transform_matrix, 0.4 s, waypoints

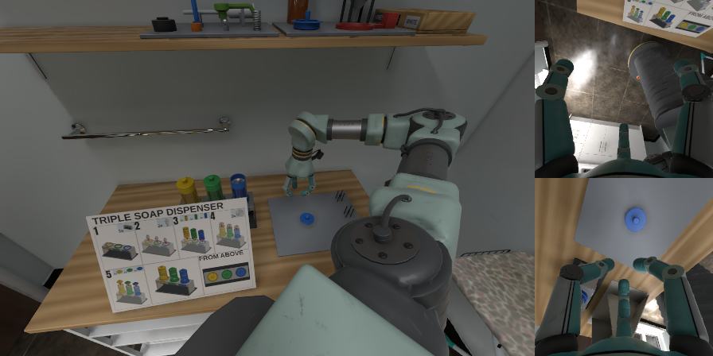R 329 -520 187, 1 0 -100, -73 68 0, 32, tips 0 -24 146, 21 12 146, -21 12 147. L 429 141 483, 0 0 -100, 0 -100 0, 142, tips 0 82 147, 71 -41 147, -71 -41 147. Base. Head -50 41. Camera 79 -66 694, 48 -57 -66, -76 -65 0
right matrix: -0.678 -0.735 0.006 0.329 -0.735 0.678 0.004 -0.520 -0.007 -0.001 -1.000 0.187; gripper: 0.032; thumb: 0.000 -0.024 0.146; index: 0.021 0.012 0.146; middle: -0.021 0.012 0.147
left matrix: 1.000 0.001 -0.002 0.429 0.001 -1.000 0.000 0.141 -0.002 0.000 -1.000 0.483; gripper: 0.142; thumb: 0.000 0.082 0.147; index: 0.071 -0.041 0.147; middle: -0.071 -0.041 0.147
base: 0.000 0.000 0.000
head: -0.867 0.721

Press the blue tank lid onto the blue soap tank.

right matrix: -0.679 -0.734 0.006 0.291 -0.734 0.679 0.002 -0.563 -0.006 -0.003 -1.000 0.082; index: 0.020 0.012 0.146; middle: -0.020 0.012 0.147
left matrix: 1.000 0.001 -0.001 0.430 0.001 -1.000 0.000 0.141 -0.001 0.000 -1.000 0.483
head: -0.865 0.721
